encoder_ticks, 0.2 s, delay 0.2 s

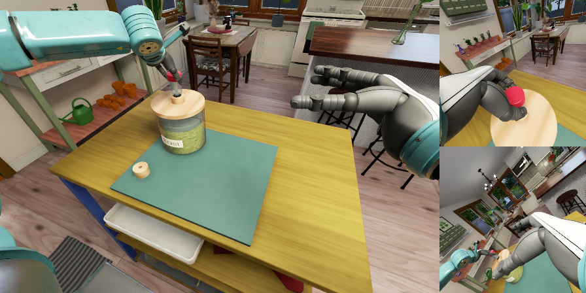R joints 55 26 -41 140 -152 68 -52, 400 26 407, 14 99 -7, 99 -15 -3, 96, tips 15 -12 123, 21 106 124, 4 106 125. L joints 124 59 -120 95 -120 68 -66, 589 420 277, 44 -18 -88, -45 -89 -5, 47, tips 18 -15 124, 22 -78 125, 4 -77 124. Torso joints 449. Camera 105 35 531, 67 31 -67, 42 -91 0
2676,2341,1583,3641,319,2827,1455,96,15,-12,123,21,106,124,4,106,125,3458,2723,680,3130,683,2824,1292,47,18,-15,124,22,-78,125,4,-77,124,449

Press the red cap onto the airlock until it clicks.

2675,2341,1583,3641,319,2826,1454,96,15,-12,123,21,106,124,4,106,125,3494,2689,692,3082,746,2872,1220,59,15,-9,125,22,-83,125,4,-83,125,449
